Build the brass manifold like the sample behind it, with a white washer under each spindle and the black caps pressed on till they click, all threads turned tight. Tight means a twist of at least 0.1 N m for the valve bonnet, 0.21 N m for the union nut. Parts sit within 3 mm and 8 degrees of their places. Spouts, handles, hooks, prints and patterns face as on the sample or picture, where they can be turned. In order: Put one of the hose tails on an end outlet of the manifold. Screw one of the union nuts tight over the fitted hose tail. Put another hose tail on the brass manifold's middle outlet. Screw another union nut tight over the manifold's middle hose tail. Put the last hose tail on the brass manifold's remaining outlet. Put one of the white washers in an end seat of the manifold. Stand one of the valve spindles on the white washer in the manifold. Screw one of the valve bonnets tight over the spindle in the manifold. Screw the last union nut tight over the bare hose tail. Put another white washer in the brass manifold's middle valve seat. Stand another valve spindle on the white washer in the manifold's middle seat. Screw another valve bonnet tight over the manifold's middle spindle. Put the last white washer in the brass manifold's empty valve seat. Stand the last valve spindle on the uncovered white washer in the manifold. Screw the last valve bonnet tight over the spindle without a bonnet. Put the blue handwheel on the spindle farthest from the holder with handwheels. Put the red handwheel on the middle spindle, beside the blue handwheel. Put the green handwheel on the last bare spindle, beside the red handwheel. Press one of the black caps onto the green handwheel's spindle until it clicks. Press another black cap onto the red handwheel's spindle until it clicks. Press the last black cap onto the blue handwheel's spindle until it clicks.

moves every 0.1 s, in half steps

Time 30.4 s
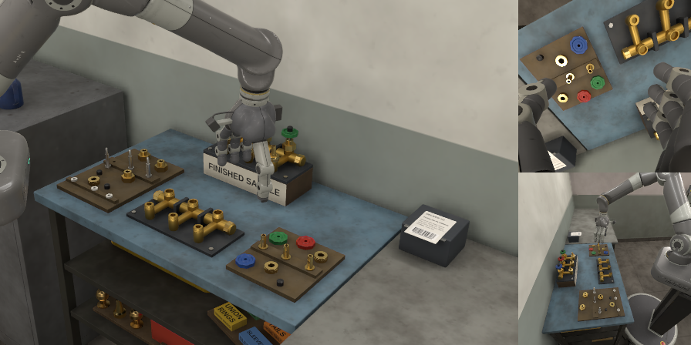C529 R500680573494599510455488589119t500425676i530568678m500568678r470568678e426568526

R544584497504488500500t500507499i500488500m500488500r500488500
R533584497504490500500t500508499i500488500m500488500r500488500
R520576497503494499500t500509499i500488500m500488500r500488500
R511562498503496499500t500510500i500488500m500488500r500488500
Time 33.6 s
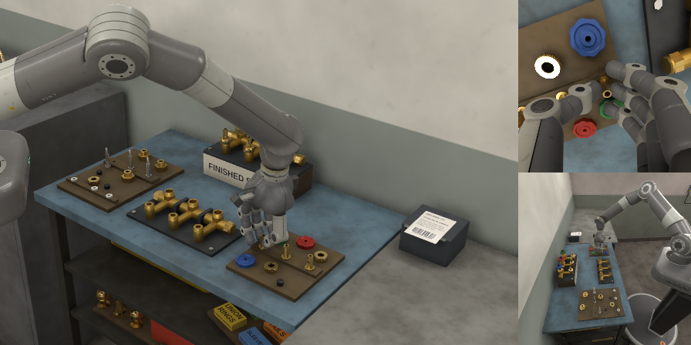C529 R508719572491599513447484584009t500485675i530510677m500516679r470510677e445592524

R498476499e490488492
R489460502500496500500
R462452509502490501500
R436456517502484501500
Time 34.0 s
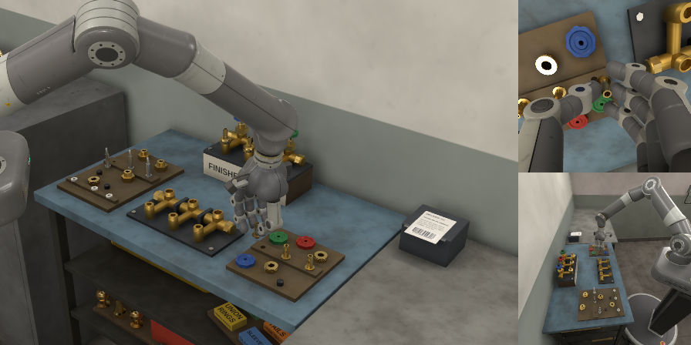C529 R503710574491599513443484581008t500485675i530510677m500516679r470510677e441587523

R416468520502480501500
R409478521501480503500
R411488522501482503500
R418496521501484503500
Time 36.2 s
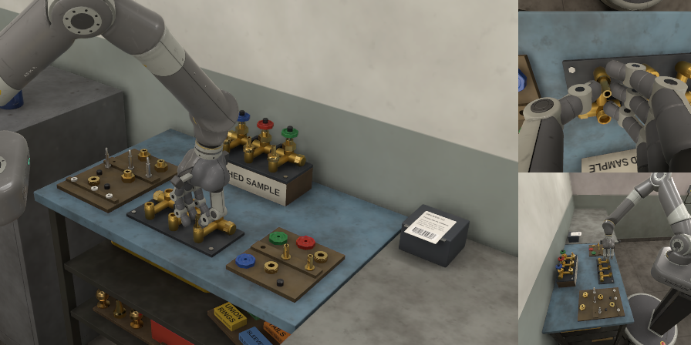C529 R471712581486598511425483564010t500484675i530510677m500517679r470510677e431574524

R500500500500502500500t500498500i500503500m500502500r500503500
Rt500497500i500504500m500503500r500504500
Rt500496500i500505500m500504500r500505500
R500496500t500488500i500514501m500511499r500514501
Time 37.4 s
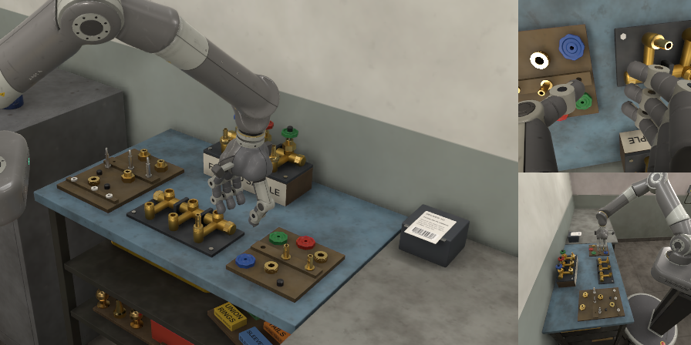C529 R498703575492599507431489571052t500462675i530537678m500537678r470537678e434577525

R596508476495506496500
R596510478496506494500e538552508
R596514478496506494500
R593520479496506494500
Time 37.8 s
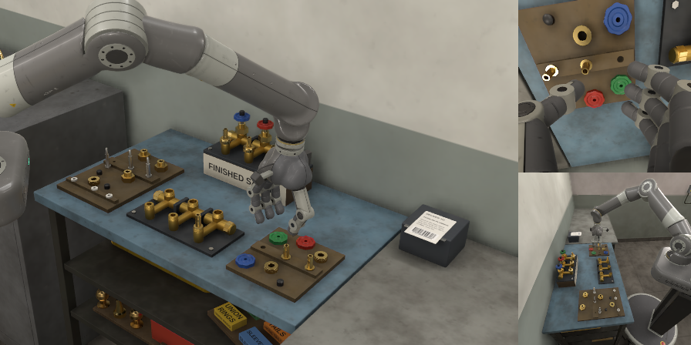C529 R517705570495600505433493574052t500462675i530537678m500537678r470537678e443589528

R589524480496506494500
R582528481496506494500
R568530485496506494500
R553534490496506494500
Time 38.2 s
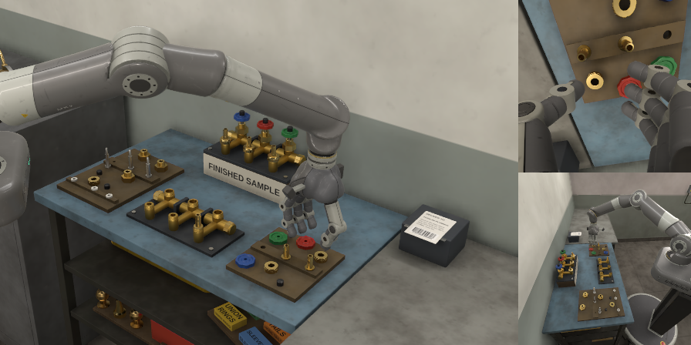C529 R535711566497600502437497577052t500461675i530537678m500537678r470537678e451604534

R533532493
R517526496497502497500
R508516496
hold
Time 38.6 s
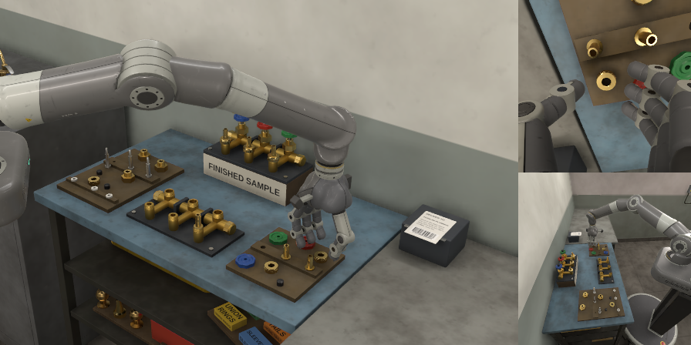C529 R541717565499600500438500579052t500461675i530537678m500537678r470537678e454611537

R499498502501500498500
hold
hold
R499516502t500504500i500496500m500496500r500496500
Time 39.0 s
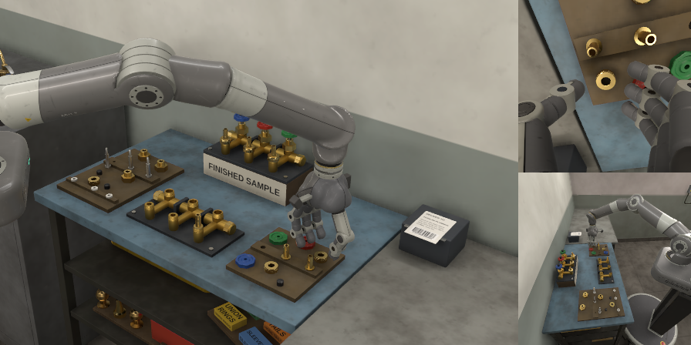C529 R541717565500600500438500579052t500462675i530536678m500537678r470536678e454610536

R499530502t500511500i500488500m500488500r500488500
R500530500t500511500m500488500
R500520500t500511500i500488500m500488500r500488500
R500510500t500501500i500499500m500499500r500499500
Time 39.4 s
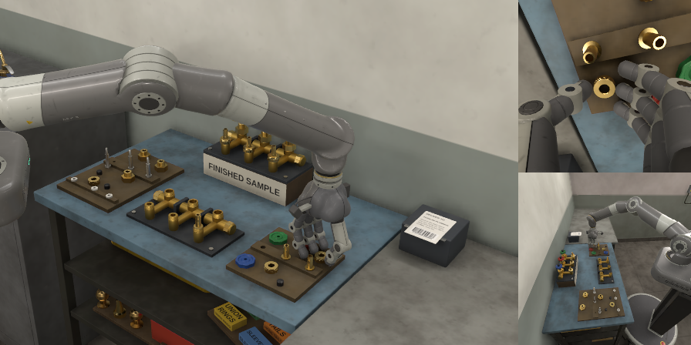C529 R540723565500600500438500579028t500473676i530524678m500524678r470524678e455613537

R500502500t500503499i500498499m500498499r500498499
Rt500506498i500498499m500497499r500498499
Rt500508498i500496499m500495499r500496499
hold
Rt500505499m500495499
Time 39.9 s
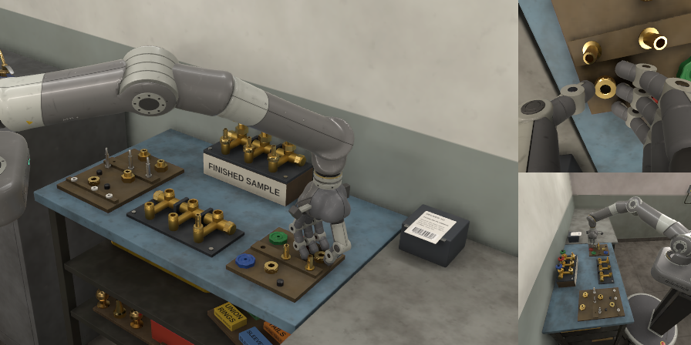C529 R540723565500600500438500579026t500476675i530521677m500525678r470521677e455614536

Rm500493498
Ri500499500r500499500
R499496502
R497482501500496500500t500503499
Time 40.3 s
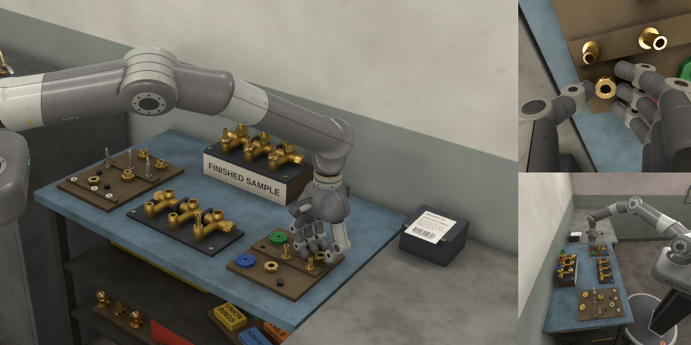C529 R540723565500600500438500579026t500476675i530520677m500525678r470520677e455613536

R489462502500492500500
R467444507500484500500m500494499
R444438513501474503500t500502500
R425444517501470503500
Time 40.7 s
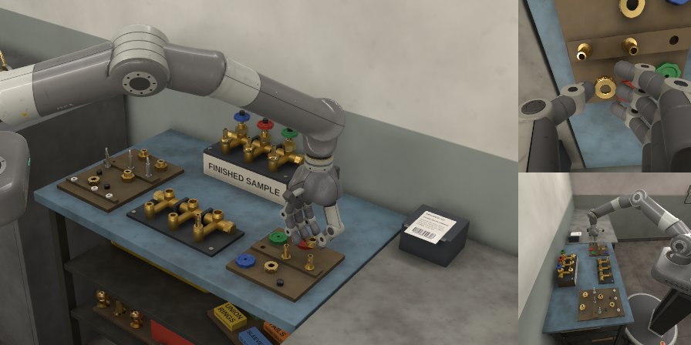C529 R533712567500600500429499570026t500475675i530520677m500525678r470520677e450601533

R414454519501470503500e458422469
R407464521501470503500t500504499
R406472523501470503500
R404478522500472504500
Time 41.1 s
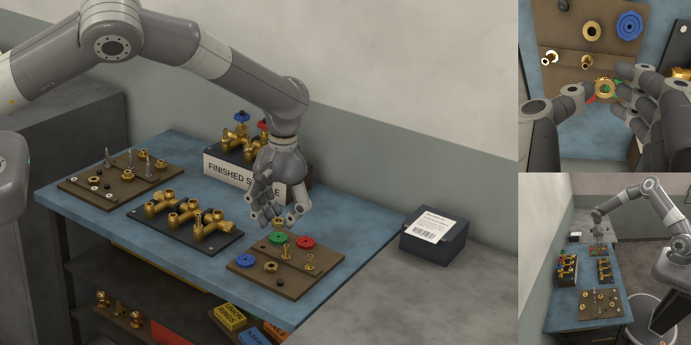C529 R513703571499600501414499552026t500475676i530520677m500524678r470520677e440584528

R404480524500472504500
R404486524500470504500
R404490524500470504500
R406496523501470503500
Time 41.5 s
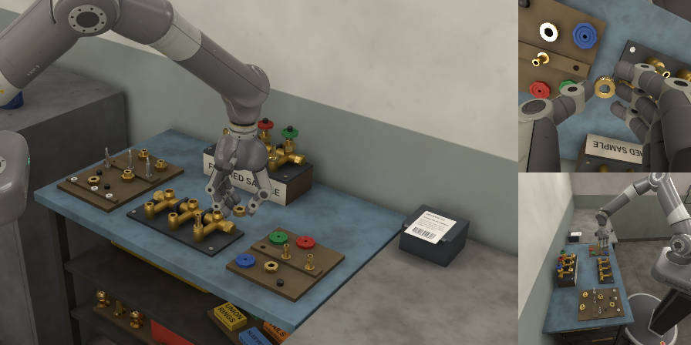C529 R492700577497600501405497531026t500475676i530520677m500524678r470520677e431573527

R411500520501470503500
R423506518500472504500e481484493
R439510516500476504500
R458516510500480504500
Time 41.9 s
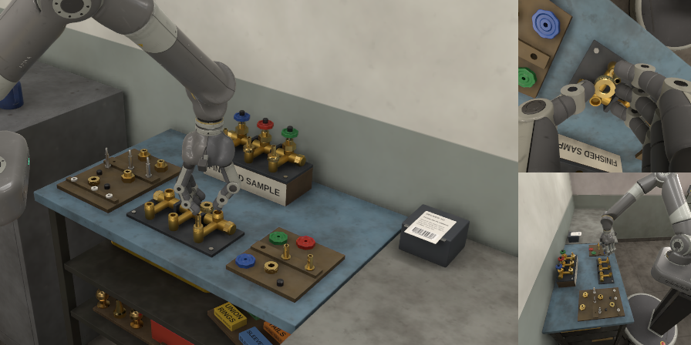C529 R474701581496600500401496510026t500475676i530520677m500524678r470520677e426568526

R474516507501484503500
R488510504501490503500
hold
R500500500
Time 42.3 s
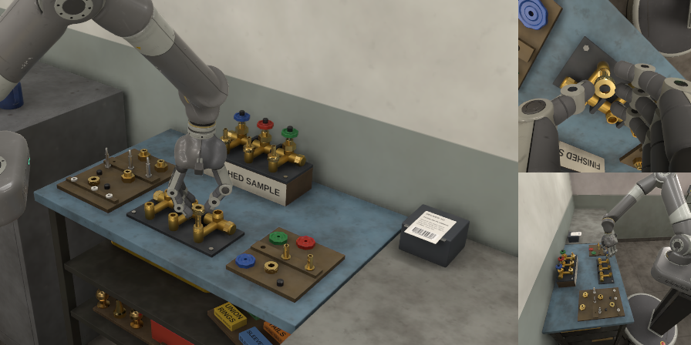C529 R471704582494600500400494502026t500475676i530520677m500524678r470520677e426569526

hold
R500502500499500497500
R498510499498500493500
R496518500498500489500
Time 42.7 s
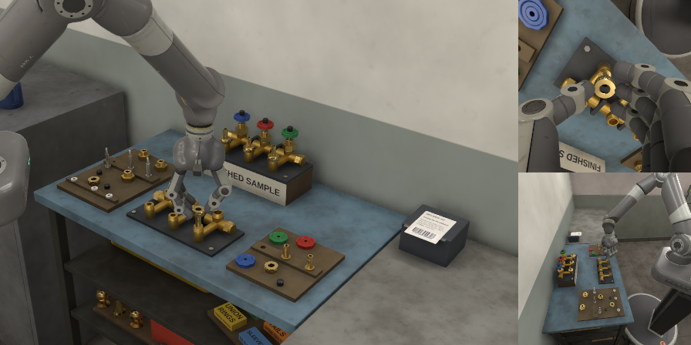C529 R470705582498600499400498502026t500475676i530520677m500524678r470520677e426568527

R496526500
R499532502
R501532498
R500524500
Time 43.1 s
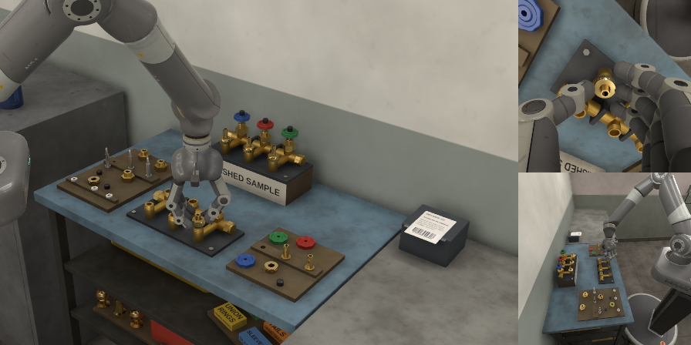C529 R470712582500600499400500502026t500475676i530520677m500524678r470520677e429570529

R498516499
R500512500
R500506500501500498500
hold
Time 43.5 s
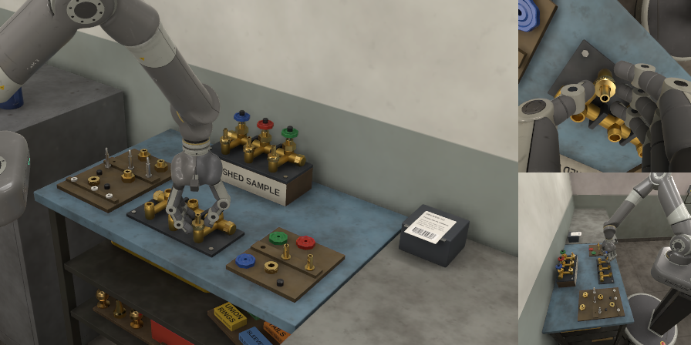C529 R470714582500600499400500502026t500475675i530520677m500524678r470520677e430571530

hold
hold
R501502498500546500500t500506498i500499500m500493498r500499500
R501500498500592500500t500509498i500497500m500491498r500497500
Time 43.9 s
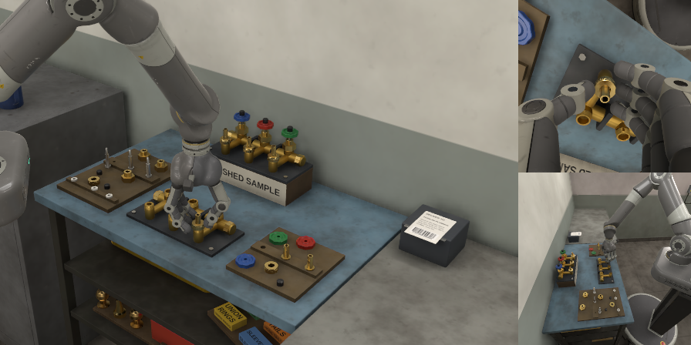C529 R470714582501600499401501516026t500475675i530520677m500524678r470520677e430571531

R501500498500604500500t500509497m500491497
R501500496502604501500m500491497
R499500497502604501500t500508498i500498500m500489497r500498500
R499500497500606500500t500507498
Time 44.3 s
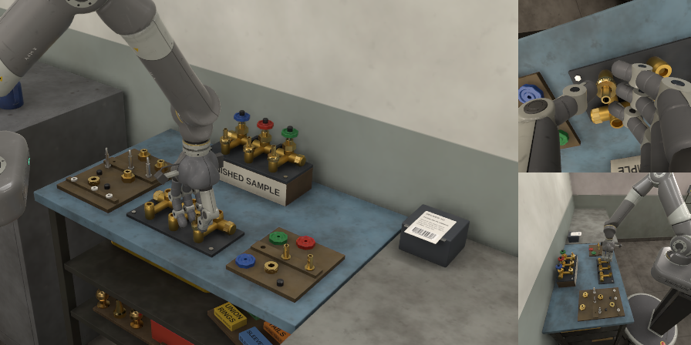C529 R470714581500600500453500588023t500478675i530517677m500525679r470517677e427567537

R501502498500606500500
R501502498500604500500i500499499m500487496r500499499
R498502499500604500500
R498502499500604500500i500499500r500499500e491492531
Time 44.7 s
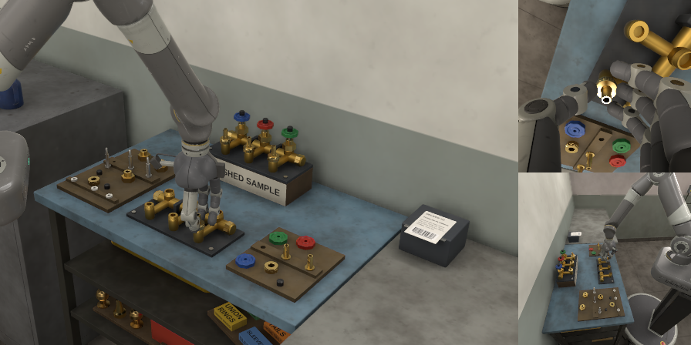C529 R470714581500600500522500598023t500479675i530515676m500525679r470515676e425565545

R498502499500604500500
R498502499500606500500
R498502499500606500500
R498502499500604500500
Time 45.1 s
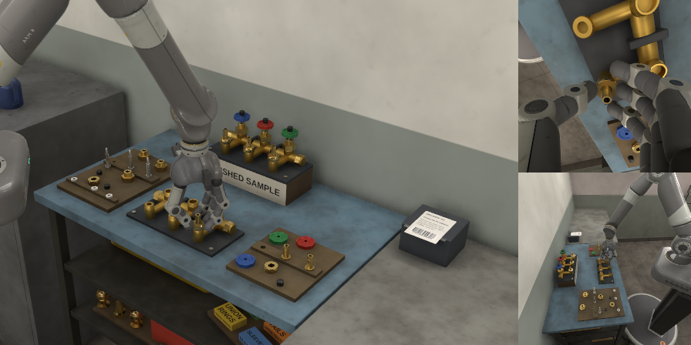C529 R469714582500600501591499542023t500479675i530515677m500525679r470515677e422563553

R500502500499604502500
R499502502499604502500
R499502502500606500500
R497502501500606500500
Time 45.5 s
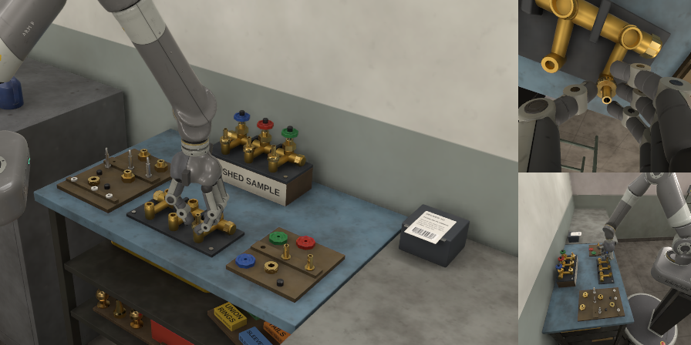C529 R470714582500600501593500462023t500479675i530515677m500525679r470515677e419562561

R500502500499604502500
R499502502499604502500e492502533
R499502502498604499500
R500502500498604499500
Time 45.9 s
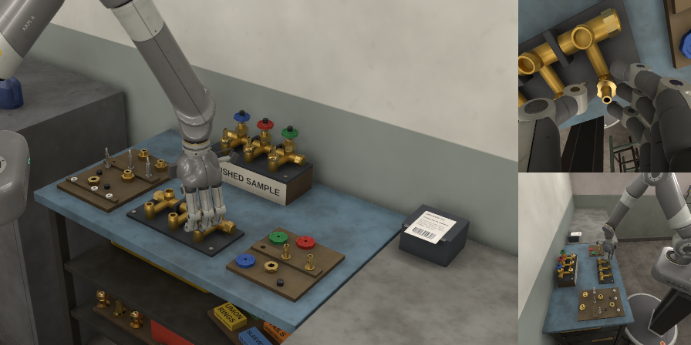C529 R470714582500600500545500411023t500479675i530515677m500525679r470515677e417563569

R500502500500604500500
R500502500500604500500
R500502500500604500500
R502502501500604500500
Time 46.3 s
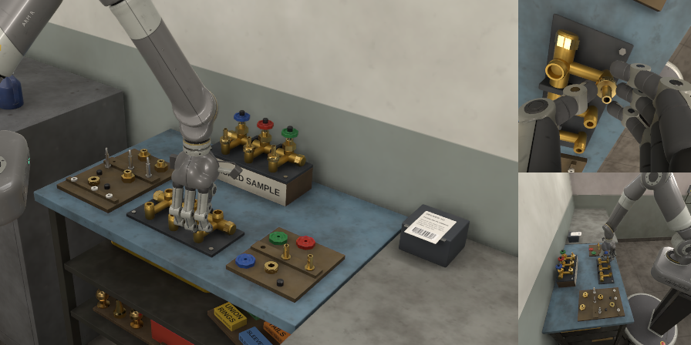C529 R471714582500600500457500410023t500479675i530515677m500525679r470515677e414564578

R502502501500604500500m500486496
R502502501500604500500e488512538
R500502500500606500500
R502502501500598500500
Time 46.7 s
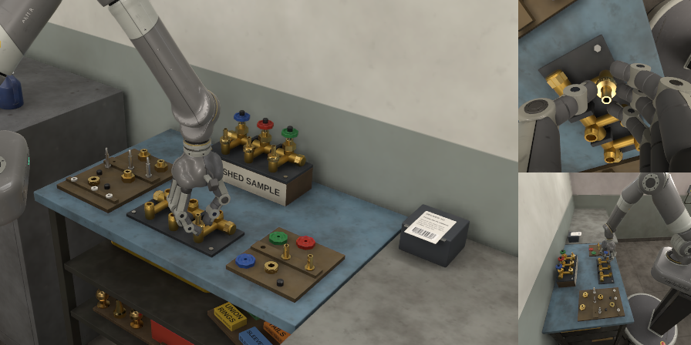C529 R471714582500600500405500470023t500479675i530515677m500525679r470515677e411567587

R502502501500558500500
R502502501500518500500
hold
hold
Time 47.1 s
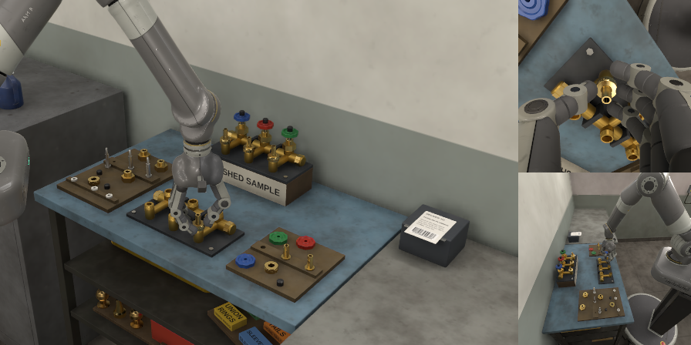C529 R471714582500600500401500487023t500479675i530515677m500525679r470515677e410568590

R500500500500500500500
hold
hold
hold
R500500500500500500500
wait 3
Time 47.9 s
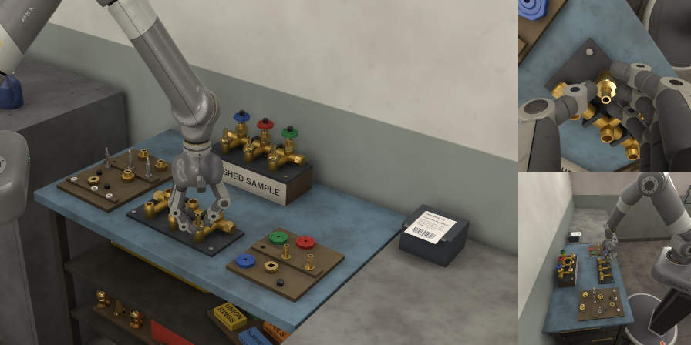C529 R471714582500600500401500487022t500479675i530515677m500524679r470515677e410568590

R502502501500496500500t500504499m500490497
R503502503500492500500t500501500m500497499
R501502503500492500500t500499500i500501500m500501500r500501500
R501502503500484500500t500498500i500503500m500502500r500503500
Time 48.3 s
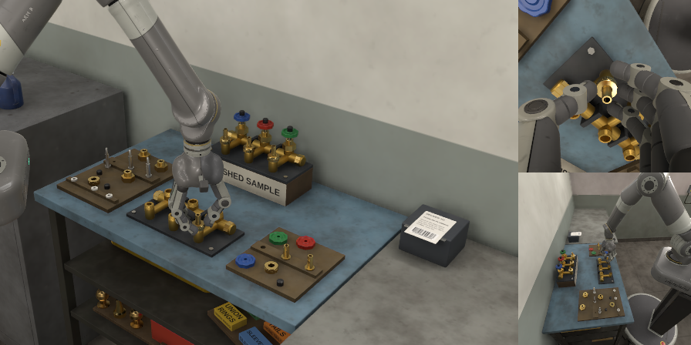C529 R471714582500600500402500482026t500478675i530515677m500527679r470515677e410568590

R499498502500450500500t500496500i500504500m500502500r500504500
R498496499500414500500t500495500i500506500m500503500r500506500
R499496497500400500500t500492500i500510501m500505499r500510501
R498498499500396500500t500494500i500509501m500502499r500509501
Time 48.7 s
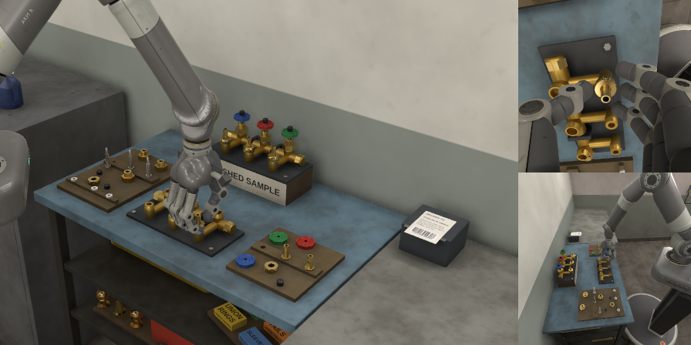C529 R471714582500600500426500433034t500473675i530522677m500530679r470522677e412565583

R498500499500396500500m500499499
R498500499500396500500t500499501i500503501r500503501
R498502499500396500500i500502501r500502501
R498502499500398500500
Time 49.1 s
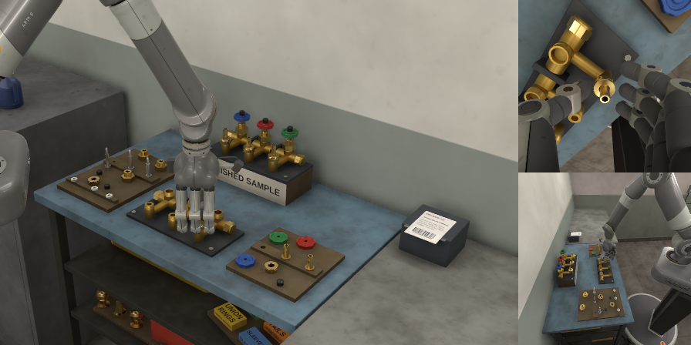C529 R470714582500600500508500400037t500469676i530528678m500529678r470528678e415563575

R500500500500398500500
R500500500502398501500
R500500500502398501500e517498455
R498502499500398500500
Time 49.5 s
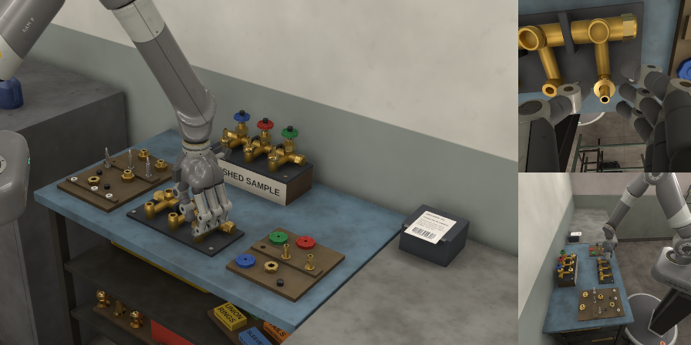C529 R470714582500600500571500429037t500469676i530529678m500529678r470528678e418562566

R498502499500396500500
R500502500500396500500
R501500498500398500500
R500500500499398502500
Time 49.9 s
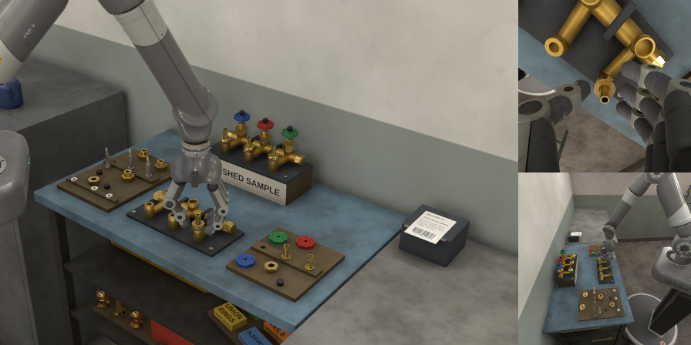C529 R470714582500600500599500512037t500469676i530529678m500529678r470528678e421563558

R500502500499398502500
R500502500500398500500
R501500498500396500500
R501500498500396500500e514508456
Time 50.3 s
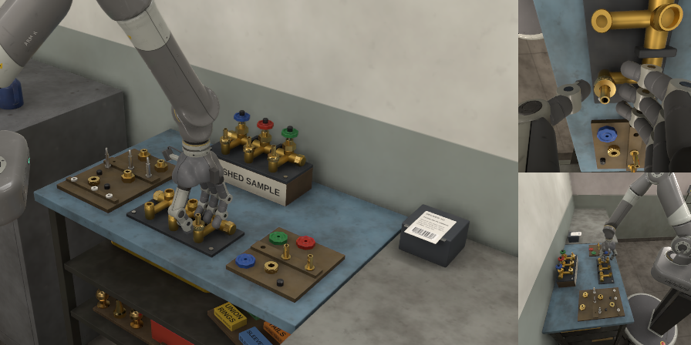C529 R470715582500600500560500580037t500469676i530529678m500529678r470528678e423564551

R500502500500398500500
R500502500500398500500
R500502500500396500500
R500502500500396500500
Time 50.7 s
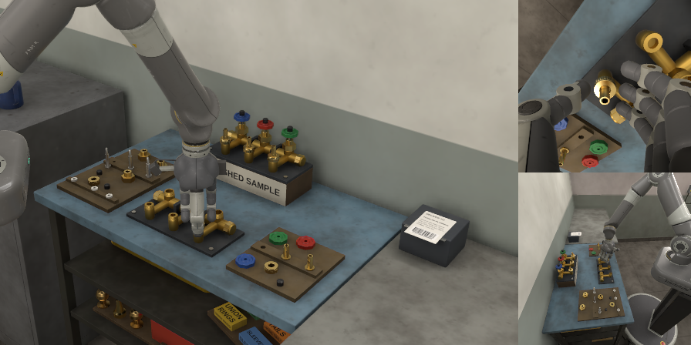C529 R470715582500600500483500599037t500469676i530529678m500529678r470528678e426566542

R500502500499398502500
R500500500499398502500
R500502500500396500500
R500502500500396500500
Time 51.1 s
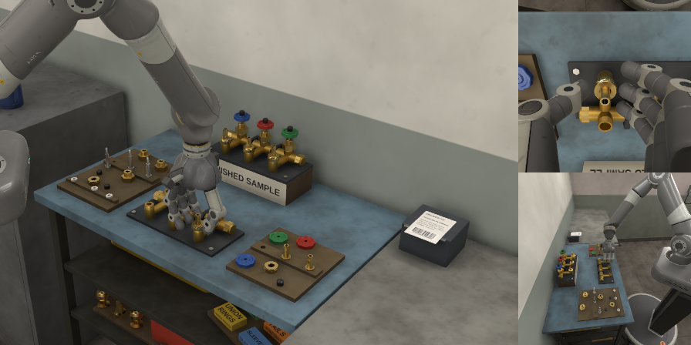C529 R470715582500600500417500556036t500469676i530529678m500529678r470528678e429569535

R500504500500396500500
R500508500502404501500
R500506500502442501500
R500502500500482500500
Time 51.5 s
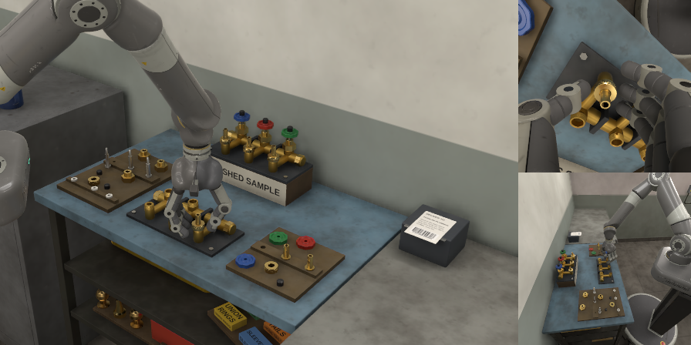C529 R470716582500600500400500503036t500469676i530529678m500529678r470528678e432573529

hold
hold
R500500500500504500500t500505500i500495500m500496500r500495500
Rt500513500i500487500m500488500r500487500
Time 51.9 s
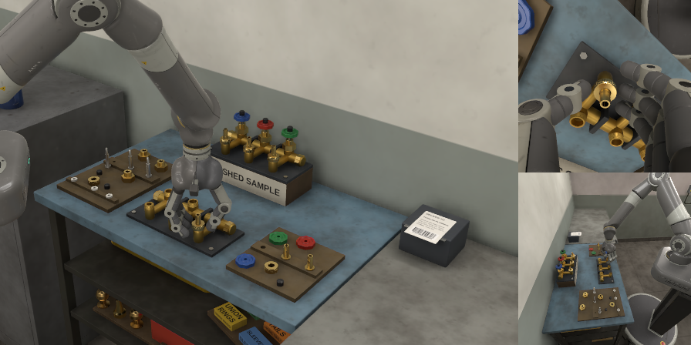C529 R470717582500600500400500504032t500472676i530526678m500527678r470526678e432573530

R500500500500506500500
R501500498500508500500i500489500r500489500
R499500497500510500500t500505497i500500499m500497498r500500499
R498500499500518500500t500510495i500500498m500494497r500500498
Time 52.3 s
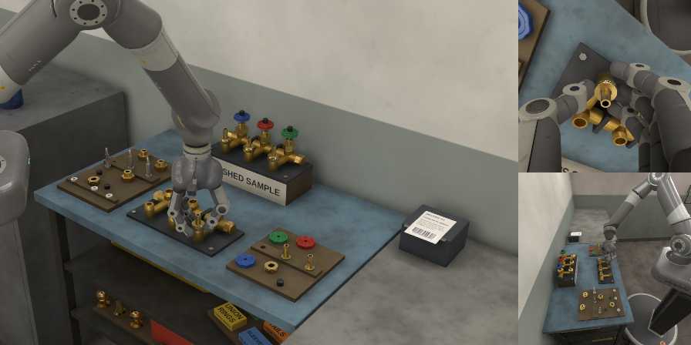C529 R470716582500600500401500511025t500476677i530516678m500525679r470516678e431572530

R499502497500552500500t500514493i500499497m500491496r500499497
R499500497500588500500
R497498497500604500500t500515495i500496499m500487497r500496499
R497498497500606500500e490486526
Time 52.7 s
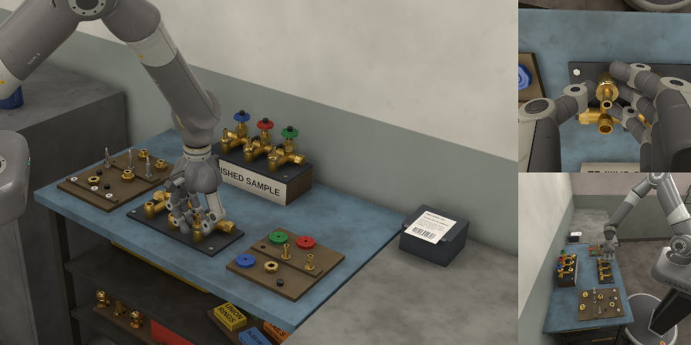C529 R471717581500600500428500570024t500479675i530513676m500526679r470513676e430570535

R496498499500606500500m500486496
R496500499500606500500
R496500500500606500500i500499500m500484495r500499500
R497500501500606500500i500499500r500499500
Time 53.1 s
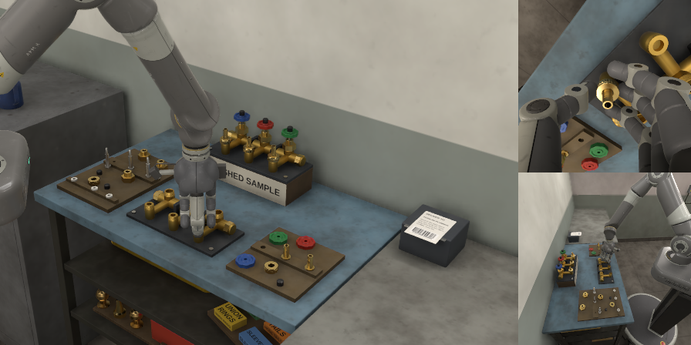C529 R470717581500600500492500600023t500480675i530512675m500526679r470512675e427567542

R497500501500606500500
R497500501500604500500
R499500504499604502500
R499500504499604502500
